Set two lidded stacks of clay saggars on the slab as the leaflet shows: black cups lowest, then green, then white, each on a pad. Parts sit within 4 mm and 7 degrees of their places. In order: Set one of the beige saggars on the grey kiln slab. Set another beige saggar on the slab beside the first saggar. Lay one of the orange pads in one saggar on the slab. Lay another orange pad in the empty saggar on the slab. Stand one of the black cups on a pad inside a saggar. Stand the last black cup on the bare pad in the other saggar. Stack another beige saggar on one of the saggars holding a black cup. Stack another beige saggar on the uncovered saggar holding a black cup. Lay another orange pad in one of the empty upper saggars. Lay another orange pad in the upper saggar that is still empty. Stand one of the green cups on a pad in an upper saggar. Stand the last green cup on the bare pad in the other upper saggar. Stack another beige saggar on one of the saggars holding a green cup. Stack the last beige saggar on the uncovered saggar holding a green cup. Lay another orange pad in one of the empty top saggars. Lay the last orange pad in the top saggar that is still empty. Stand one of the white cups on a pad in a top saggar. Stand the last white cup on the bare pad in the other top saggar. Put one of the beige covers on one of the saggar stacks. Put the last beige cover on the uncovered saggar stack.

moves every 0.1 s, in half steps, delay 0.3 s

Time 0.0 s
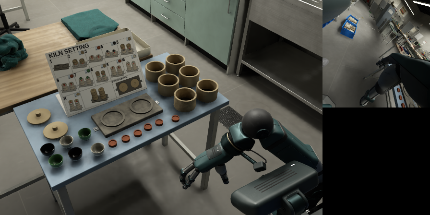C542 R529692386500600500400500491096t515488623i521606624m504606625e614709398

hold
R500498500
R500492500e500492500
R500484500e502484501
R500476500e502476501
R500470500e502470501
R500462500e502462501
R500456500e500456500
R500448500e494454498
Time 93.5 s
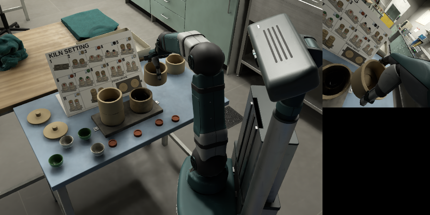C542 R489708546501600500466500594096t515489623i522608623m504604625e529627443

R457524466499490502500
R473538478498494501500
R486538490
R495530495
R499518498
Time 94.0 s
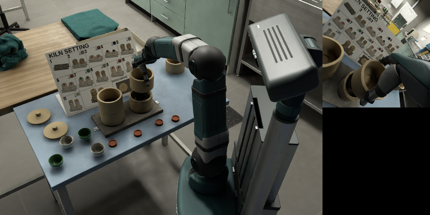C542 R476709534500600500455500589096t515489623i522608623m504604625e529625436

hold
hold
Rt498524503
hold
hold
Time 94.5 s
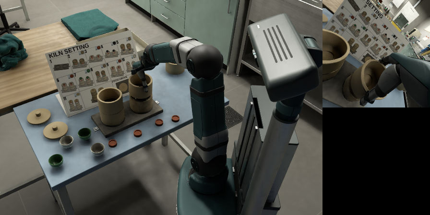C542 R475715533500600500454500589096t515489623i522608623m504604625e528626438

R498502499
R499508498
R499512498502498501500
R499514498
R499510498
R501510498t498517503i499483505m501488501
R502506499t499506501i500494502m500496500
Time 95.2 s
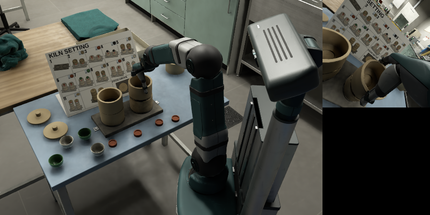C542 R474717533500600500454500589096t515489623i522608623m504604625e528626438

R500506500t501499500i500501500m500501500
R500504500t501497499i499502498m500503499
R500504500500500500500t501495499i499503498m500505498
Rt500492496i499507495m500507496
Rt500494497i499506496m500505498
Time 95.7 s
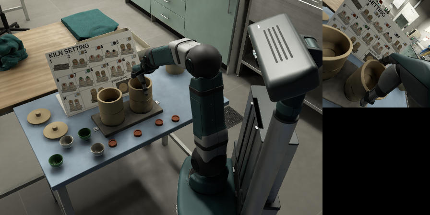C542 R474719533500600500454500589096t514487622i523611622m504606625e527626439

Rm500504498
Rt500500499i500498501
R500498500t500501500i500496503
R500490500
R500482500
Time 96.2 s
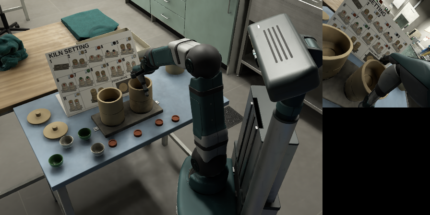C542 R474720533500600500454500589096t515479619i521617617m504613622e527626439

R500468500t500501500
R500456500
R500454500
R500462500
R500472500
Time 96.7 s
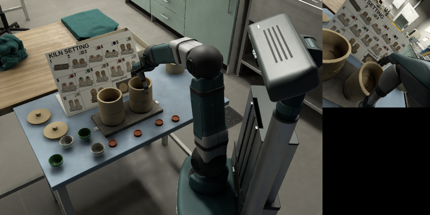C542 R474715533500600500454500589096t515481619i521613620m504614621e528626438

R500482500
hold
hold
R500500500
hold
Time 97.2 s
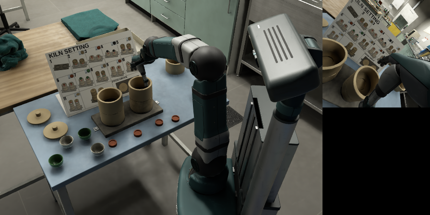C542 R474707533500600500454500589096t515481619i521613620m504614621e529625435

hold
Rt500500501i499499501m500493501
Rt500502502i497497502m500468498
Rt500505504i495494503m501439477
Rt500508504i495493503m501441462
Rt500506503i497495502m500463457
Rm500486474
Rm501497491
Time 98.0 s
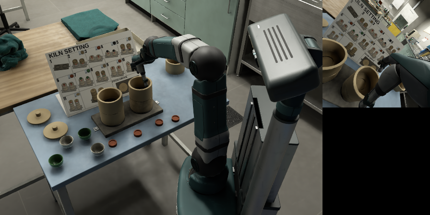C542 R474707533500600500454500589096t515482621i518611622m505582619e529625435

Rm501498495
R500498500t500510501i499495501
R500490500t500516501i499488501
R499480498t500515501i499487501
R495464488500498500500t500512500i500491500
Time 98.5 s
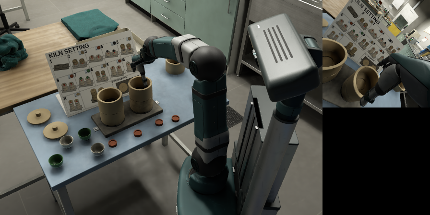C542 R474707533500600500454500589071t515488623i516605624m506544578e529625435

R487456478500496500500t500513500i500491499
R478466457500492500500t500513500i500489500
R469486438498486499500t500506500i500489500
R457504418500482500500t500503500i500495500
R450516406500478500500t500502500i500495500
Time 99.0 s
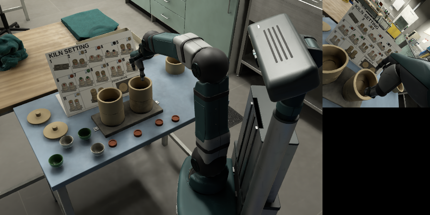C542 R473699530500600500452500588040t515510624i515588625m506543574e531624432

R447524401500476500500i500496500
R446526401498476499500t500498500i500499500
R446526399498474499500t501506499i501493499m500500499
R447526397498474499500t501500500i500499500m500501500
R447528401499474502500t501508499i501492499m500500499
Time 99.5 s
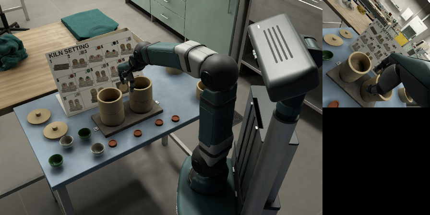C542 R462702508500600501437500577029t515516624i515577625m506543574e535623422

R448536408499474502500t500499500i500502500m500500501
R458554425498480499500
R469572444498486499500
R480586466498492501500
R490592483
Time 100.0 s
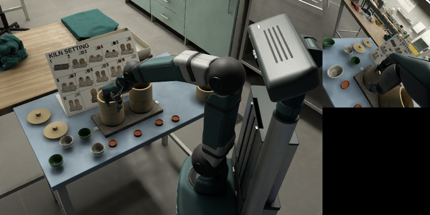C542 R450710484500600501421500561023t516520624i515573625m506543574e539623419

R495586495
R498574499
R500558500
R501546498
R500530500
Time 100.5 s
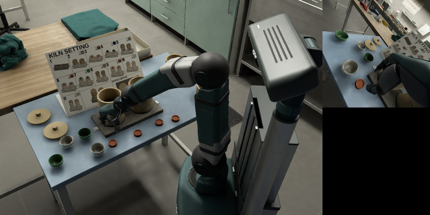C542 R447732479500600500418500557027t515518624i515576625m506543575e530624425

R500518500
hold
hold
R500500500
hold
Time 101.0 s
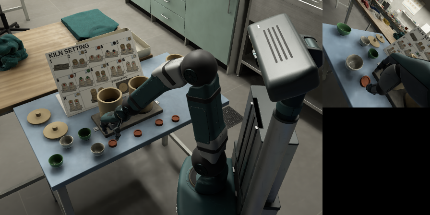C542 R447741479500600500418500557027t515518624i515576625m506543575e523625430

hold
R500506500
R499514502
R499526502
R501534502
R502536501
R500530500500498500500
